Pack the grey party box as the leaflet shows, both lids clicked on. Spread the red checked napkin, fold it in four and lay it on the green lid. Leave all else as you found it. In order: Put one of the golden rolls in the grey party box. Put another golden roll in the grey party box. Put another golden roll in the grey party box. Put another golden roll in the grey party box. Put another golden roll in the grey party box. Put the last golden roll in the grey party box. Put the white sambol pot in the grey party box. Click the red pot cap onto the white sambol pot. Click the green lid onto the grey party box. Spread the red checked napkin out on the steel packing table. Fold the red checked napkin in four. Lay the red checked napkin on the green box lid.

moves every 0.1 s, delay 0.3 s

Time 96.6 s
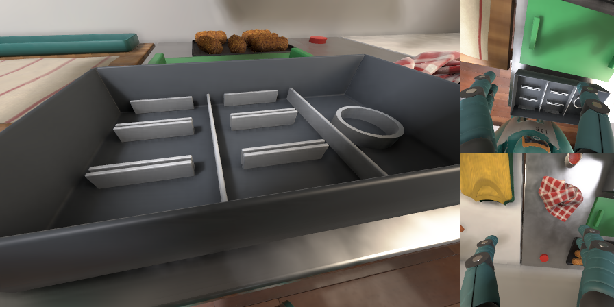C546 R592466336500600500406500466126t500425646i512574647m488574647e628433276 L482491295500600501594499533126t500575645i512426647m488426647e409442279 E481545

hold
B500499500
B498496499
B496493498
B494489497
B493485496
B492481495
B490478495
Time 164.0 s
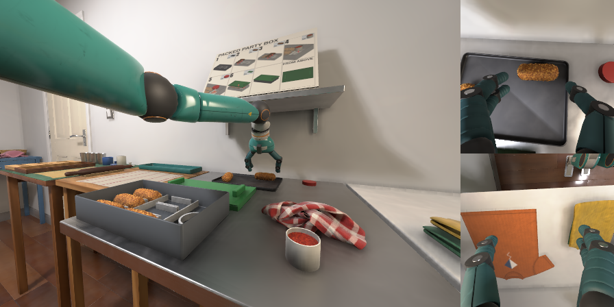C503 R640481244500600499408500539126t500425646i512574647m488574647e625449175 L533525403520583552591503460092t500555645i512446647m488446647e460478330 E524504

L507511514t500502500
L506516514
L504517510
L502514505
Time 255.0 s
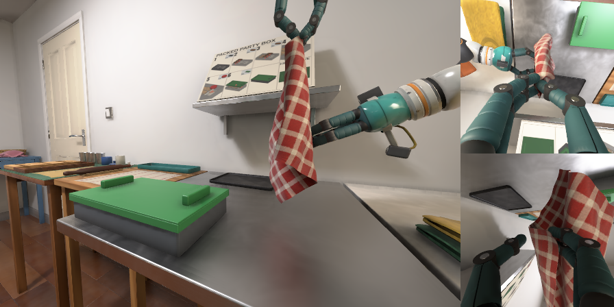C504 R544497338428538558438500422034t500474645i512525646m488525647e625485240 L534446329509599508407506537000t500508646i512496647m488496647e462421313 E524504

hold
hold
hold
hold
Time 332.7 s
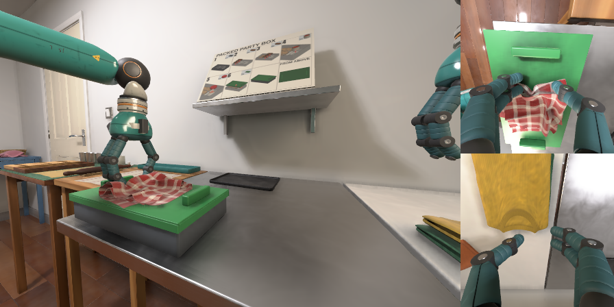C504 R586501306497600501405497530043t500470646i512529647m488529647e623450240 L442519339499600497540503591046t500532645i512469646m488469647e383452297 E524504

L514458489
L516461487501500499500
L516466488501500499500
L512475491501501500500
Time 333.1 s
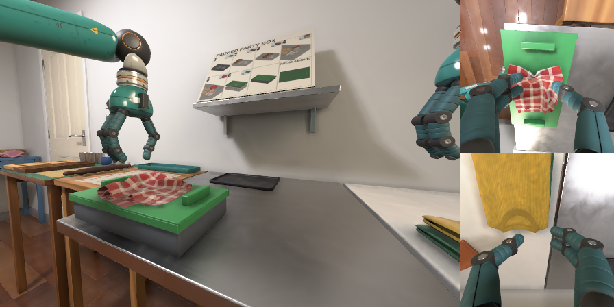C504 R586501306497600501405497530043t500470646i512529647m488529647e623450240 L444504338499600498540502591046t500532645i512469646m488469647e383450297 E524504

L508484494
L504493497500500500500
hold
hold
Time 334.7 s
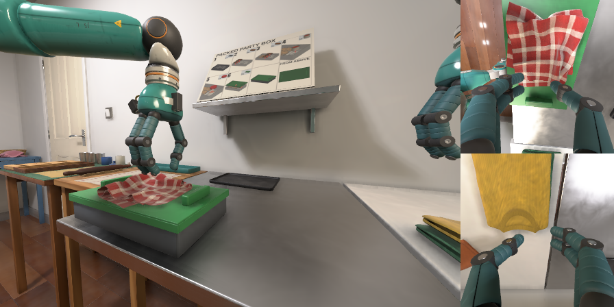C504 R586501306497600501405497530043t500470646i512529647m488529647e623450240 L467512325499600498537503593042t500530646i512471647m488471647e394453310 E524504

L500509500
hold
hold
L500501500500499500500
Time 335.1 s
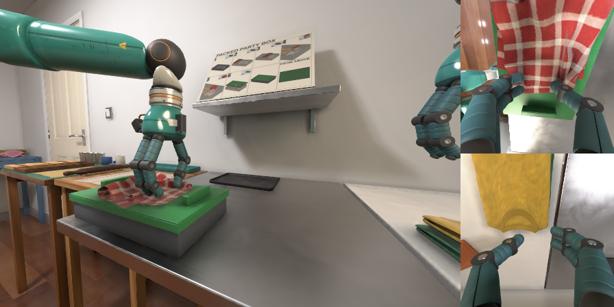C504 R586501306497600501405497530043t500470646i512529647m488529647e623450240 L468520324499600497537503593042t500530646i512471647m488471647e395456311 E524504

L499502500
L499504500
hold
L499504500
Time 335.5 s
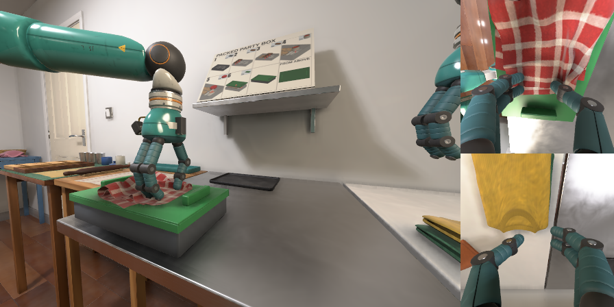C504 R586501306497600501405497530043t500470646i512529647m488529647e623450240 L468521324499600498536502593042t500530645i512471647m488471647e395457311 E524504

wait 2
Lt500496501i500506500m500505500
hold
Lm500505500
Lt500495500i500506500m500505500
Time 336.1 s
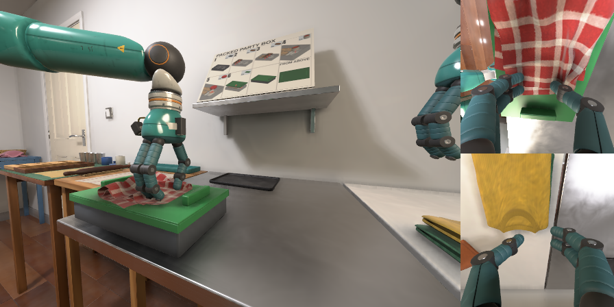C504 R586501306497600501405497530043t500470646i512529647m488529647e623450240 L468521325500600499536501593042t500530645i512471647m488471647e395457311 E524504

Lt500500499i500506500m500505500
Li500506500m500505500
Lt500501500i500506500m500505500
Lt500501501i500506500m500505500
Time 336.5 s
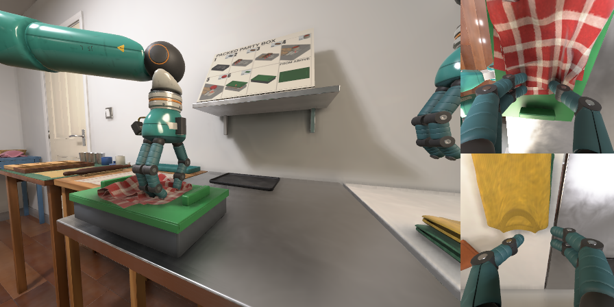C504 R586501306497600501405497530043t500470646i512529647m488529647e623450240 L468521325500600499536501593033t500527646i512477647m488477647e395456311 E524504

R500500501 L499503500i500506500m500505500
Li500506500m500505500
Lt500501500i500506500m500505500
Li500506500m500505500
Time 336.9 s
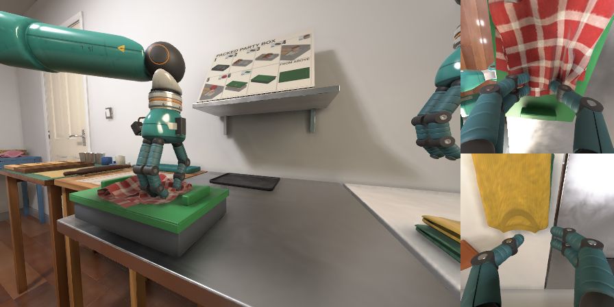C504 R586501306497600501405497530043t500470646i512529647m488529647e623450240 L468521324500600498536502593030t500529645i512481647m488483647e395457311 E524504

Li500506499m500506500
Li500507499m500506499
Lm500506500
Li500505500m500505500
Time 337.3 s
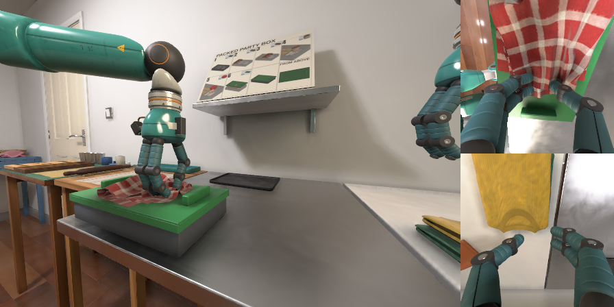C504 R586501306497600501405497530043t500470646i512529647m488529647e623450240 L468521324500600498536502593025t500529645i512486647m488488647e395457311 E524504

Li500505500m500505500
Li500505500m500505500
Li500505500m500505500
Li500505500
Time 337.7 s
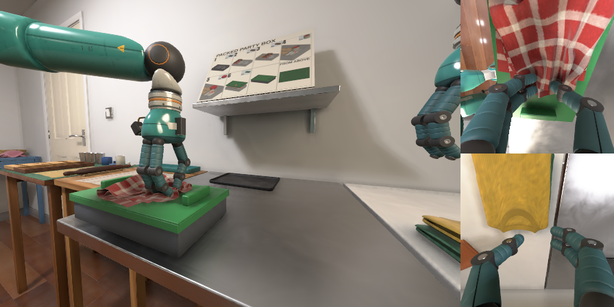C504 R586501306497600501405497530043t500470646i512529647m488529647e623450240 L468521324500600498536502593019t500529645i512492647m488494647e395457311 E524504

Li500505500
Lt500496499i500503498m500504498
Lt500490498i500506497m500507496
Lt500486497i500508496m500510495
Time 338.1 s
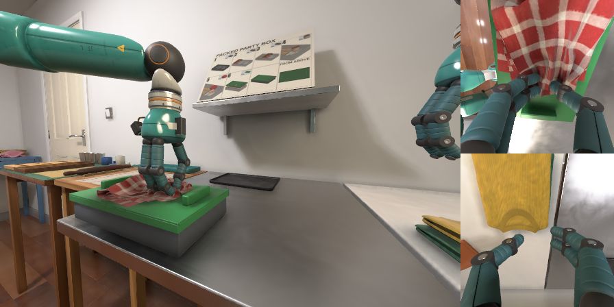C504 R586501306497600501405497530043t500470646i512529647m488529647e623450240 L468521324500600498536502593015t500529645i512496647m488499647e395457311 E524504

hold
Lt500492498i500506498
Lt500492498i500506498
hold
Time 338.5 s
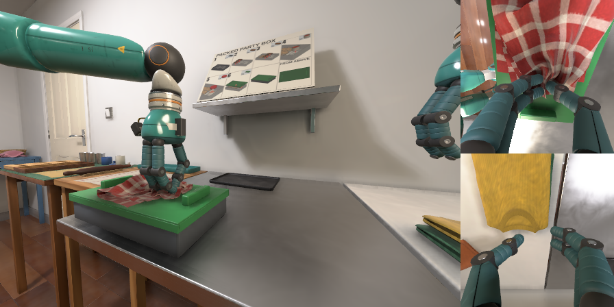C504 R586501306497600501405497530043t500470646i512529647m488529647e623450240 L468521324500600498536502593001t500521643i512502644m488505644e395457311 E524504

hold
hold
Li500506497
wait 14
L500500500
L499497500
L499493500
L498488501
L497483502
L497484501
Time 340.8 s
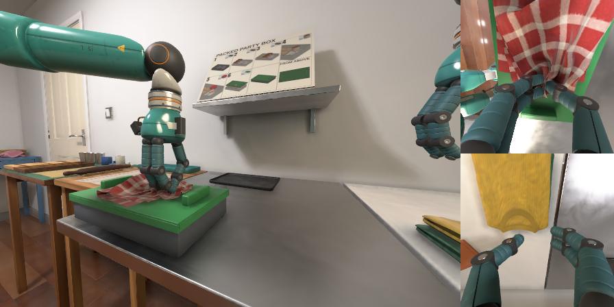C504 R586501306497600501405497530043t500470646i512529647m488529647e623450240 L468521324499600498536503593000t500521644i512503645m488505644e395456311 E524504

hold
L500498500
hold
hold
